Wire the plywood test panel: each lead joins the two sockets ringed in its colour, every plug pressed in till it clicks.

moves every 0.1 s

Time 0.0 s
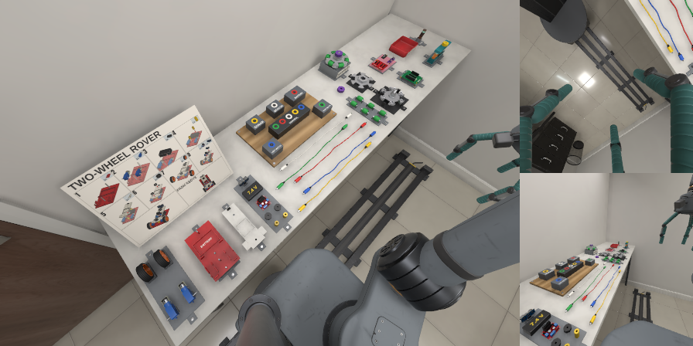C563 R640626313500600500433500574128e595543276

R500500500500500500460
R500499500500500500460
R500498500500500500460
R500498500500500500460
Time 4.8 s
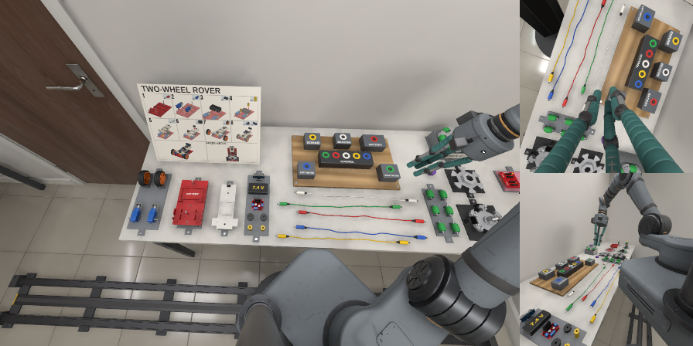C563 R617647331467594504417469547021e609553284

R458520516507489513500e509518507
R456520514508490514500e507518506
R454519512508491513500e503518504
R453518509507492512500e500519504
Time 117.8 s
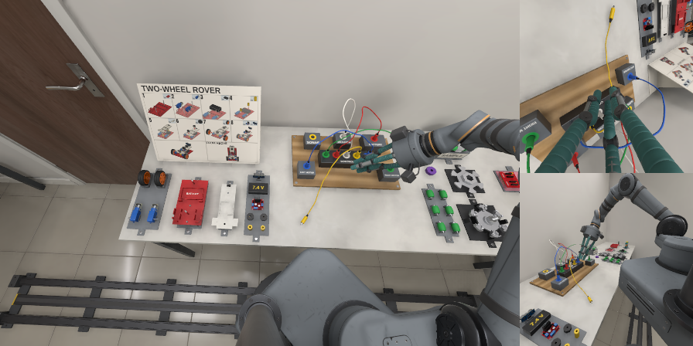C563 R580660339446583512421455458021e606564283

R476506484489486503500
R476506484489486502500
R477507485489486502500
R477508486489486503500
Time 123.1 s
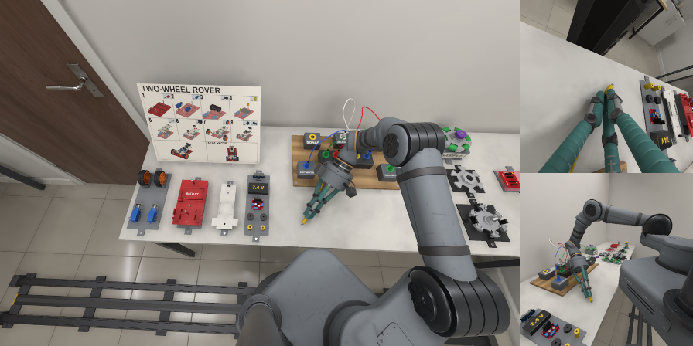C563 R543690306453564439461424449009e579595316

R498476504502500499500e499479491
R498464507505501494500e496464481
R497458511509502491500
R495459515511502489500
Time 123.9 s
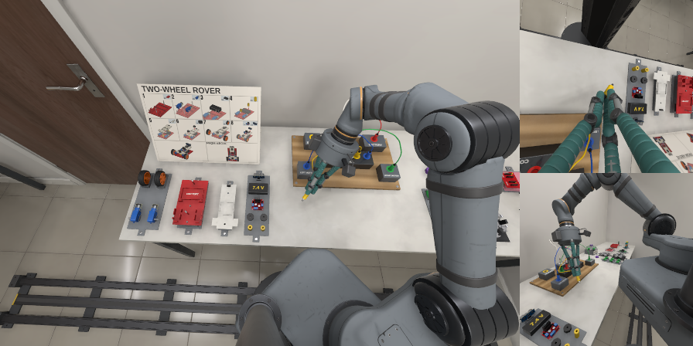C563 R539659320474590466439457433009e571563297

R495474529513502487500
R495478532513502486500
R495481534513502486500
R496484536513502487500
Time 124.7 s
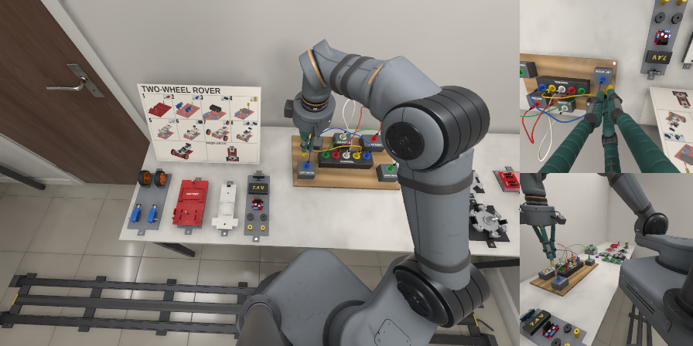C563 R536645351513599505428513432009e555557296

R506499540514503486500
R510505539514502486500
R512509538514502487500
R514515536514502487500
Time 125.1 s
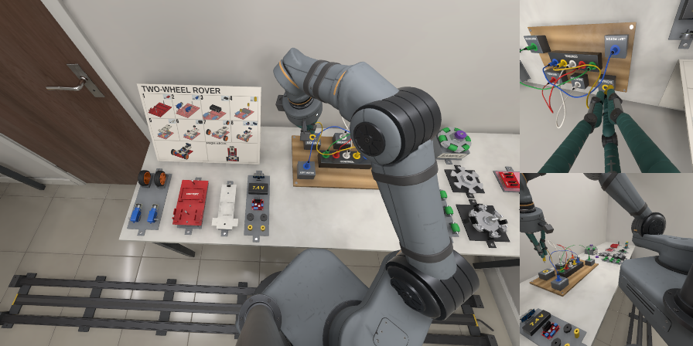C563 R541647368533591524430540441009e547562301

R516520534513502486500e486526511
R517527530513502487500e487532512
R517533526512501488500e490533510
R515532517508500492500e495529508
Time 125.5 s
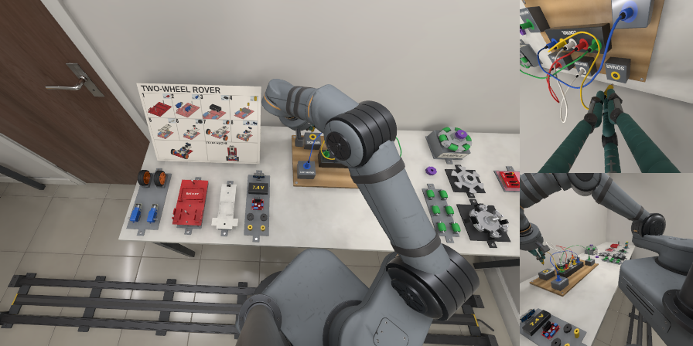C563 R547658381549578538439562452009e540574307

R511527509504500496500
R507516503501500499500
hold
R501501499
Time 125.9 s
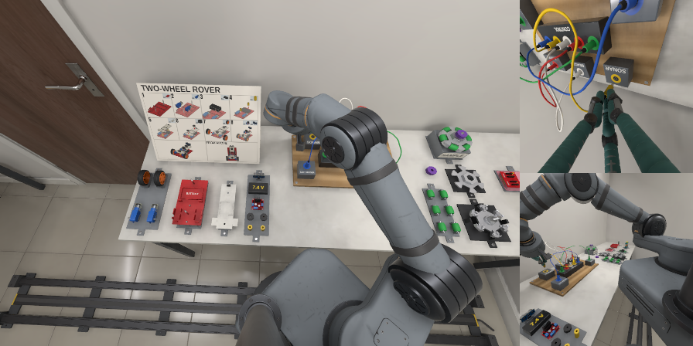C563 R549663382551576540440564453009e540580309

hold
hold
hold
R502507502
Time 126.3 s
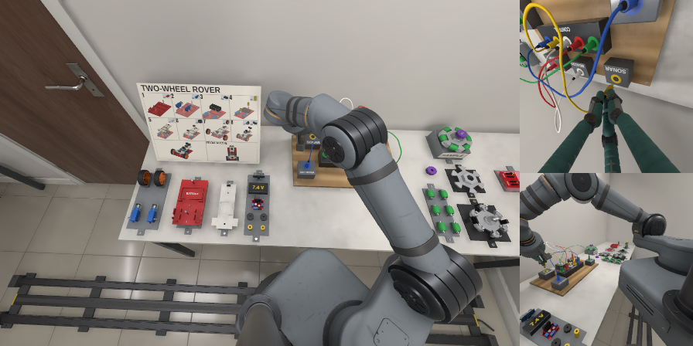C563 R550663382551577540440564453009e540580309

R504513505
R503514504
R501512501
R500509500
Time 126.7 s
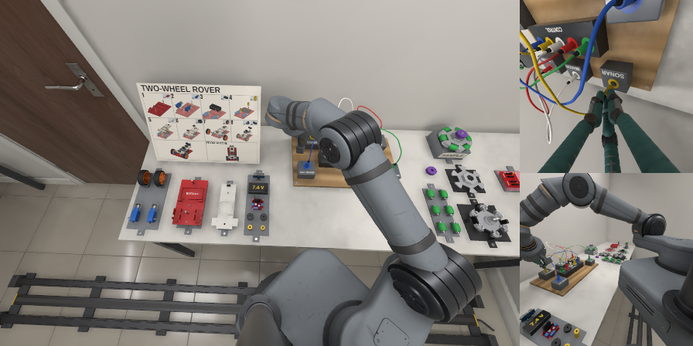C563 R551669384551576539440564453009e540583311

R500506500500500500500
R500507501
R500509501
R500510500
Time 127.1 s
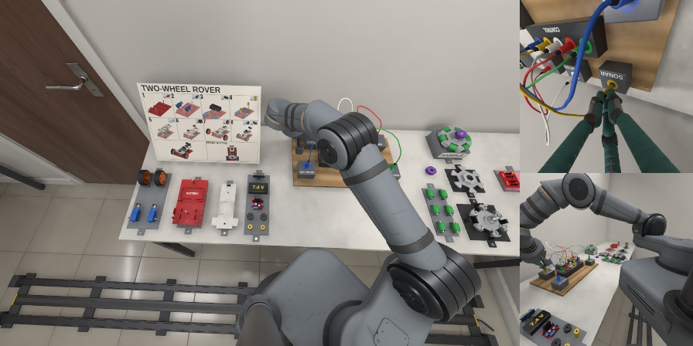C563 R551670384552576540440565454009e540585312

R501511499
R501513499
R501515499
hold
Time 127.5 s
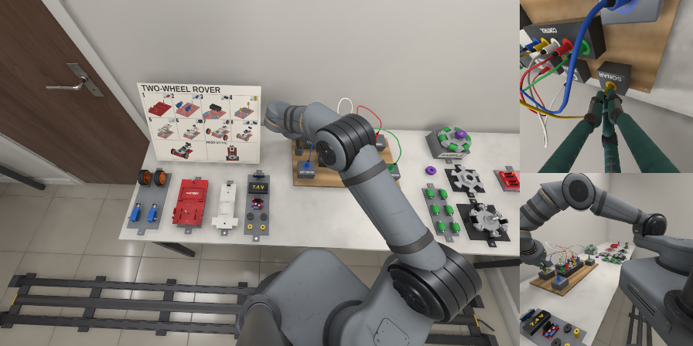C563 R550672385552575541440566454009e539586312

hold
hold
R501505500
R501499500
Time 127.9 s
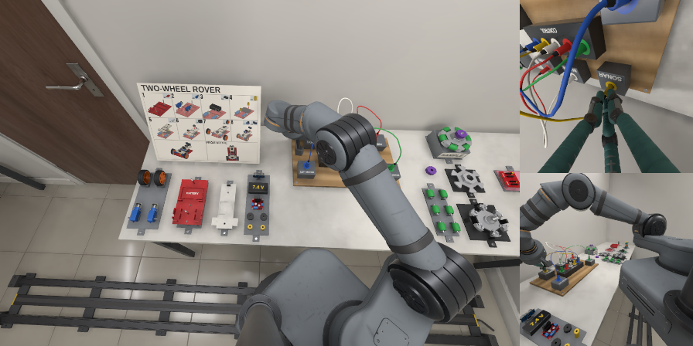C563 R550671384551576540440565454009e539586311

R501498500
hold
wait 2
R500500500500500500500
hold
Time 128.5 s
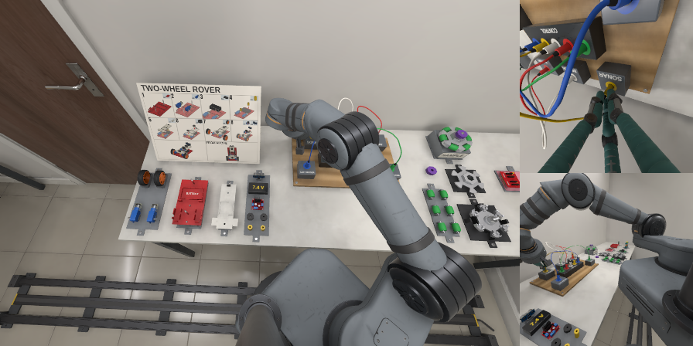C563 R551671384551577539439564453009e540585311

hold
hold
R500500500500500500512
hold
R500500499
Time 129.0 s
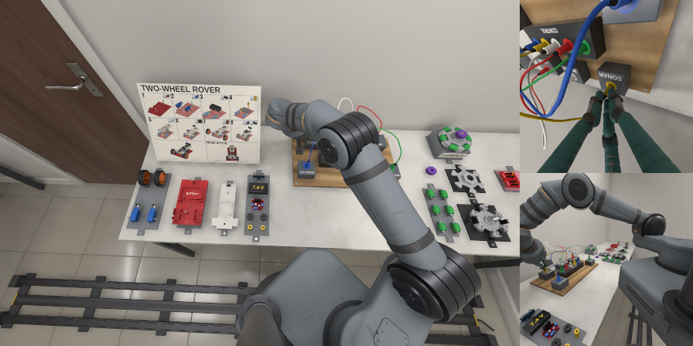C563 R551671384550577539439564453016e540585311

hold
R498496498
R494487495
R489478489500500499500
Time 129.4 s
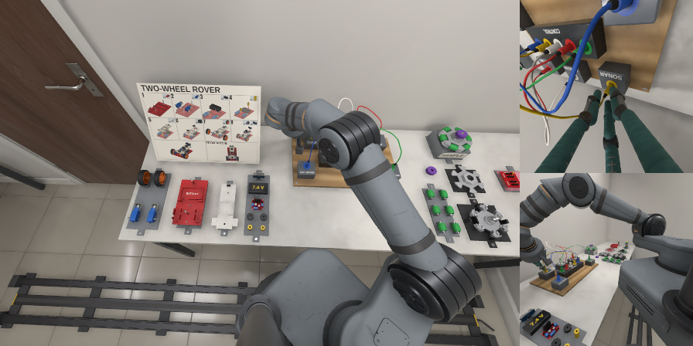C563 R550669383550577539439564453021e540583310

R484470482
R481465475
R482465469
R484468464
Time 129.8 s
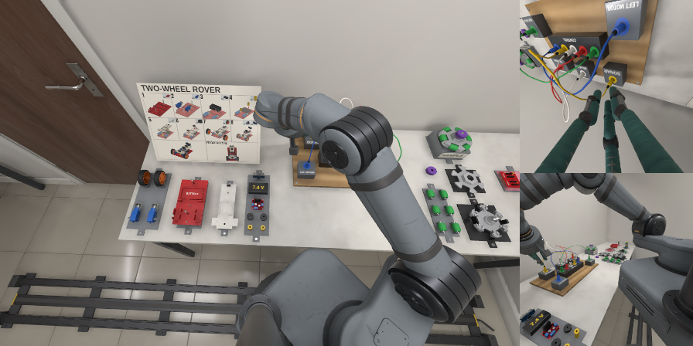C563 R542654372551576540440564453021e537572301

R486472461
R489475458499501500540
R492478455499501500540
R494481453499501499540
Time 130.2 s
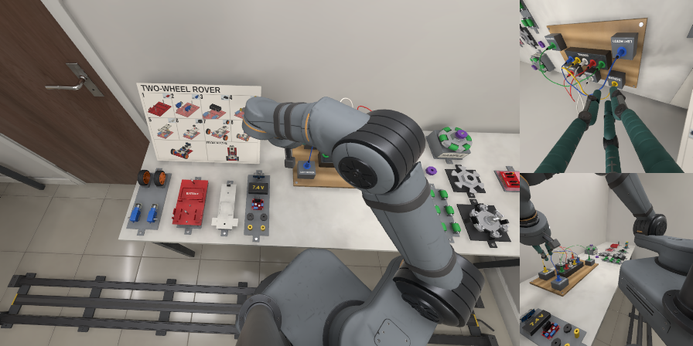C563 R537643354550577540440564453025e538560288

R496483453500501499540
R497486458499501500540
R499490467499501500540
R500494478499501499540
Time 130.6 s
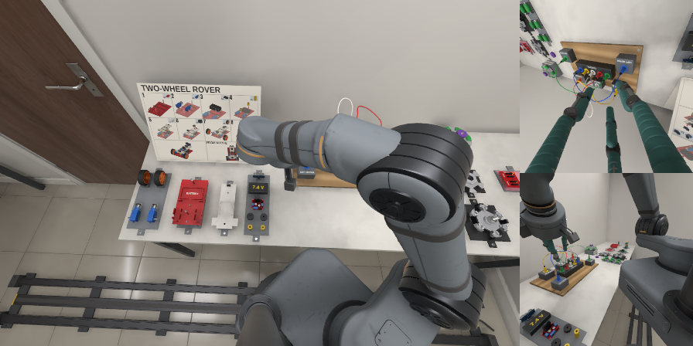C563 R535636337550577540440564453058e541553277

R500498489499501499540
R500500497499501500540
R500501500499500500540
R500500501500500500540
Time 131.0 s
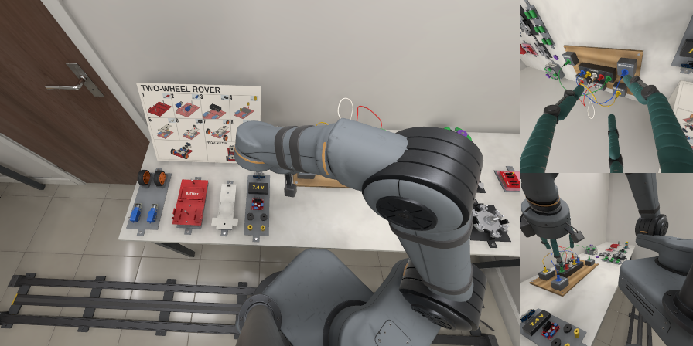C563 R535636334551577539440564453094e541552275

R500500500500500500534
hold
hold
hold
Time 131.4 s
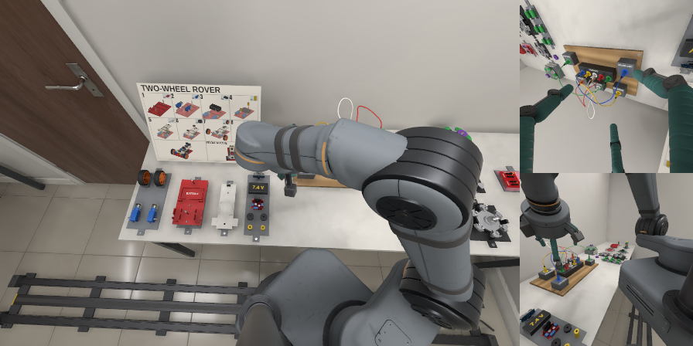C563 R535636334551577539440564453128e541552275

hold
hold
hold
hold
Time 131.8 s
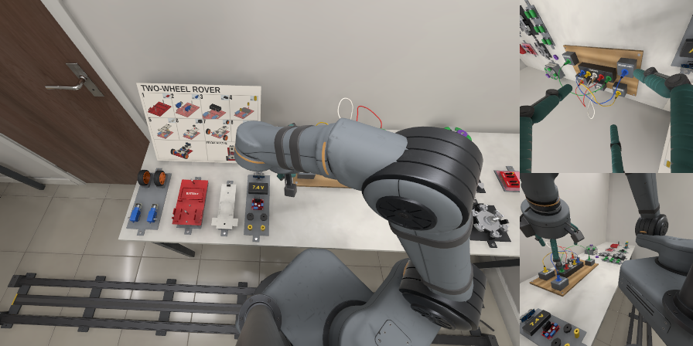C563 R535636334551577539440564453128e541552275

hold
hold
hold
hold
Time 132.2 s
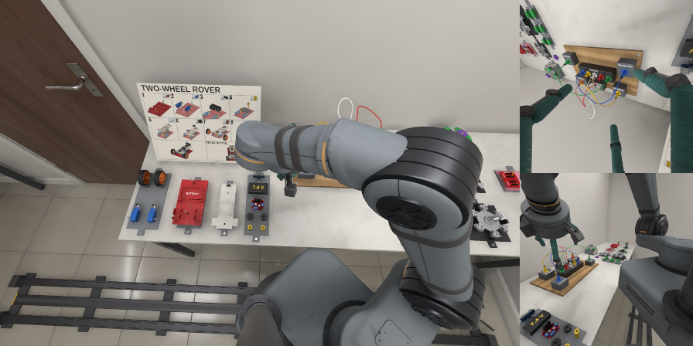C563 R535636334551577539440564453128e541552275

done
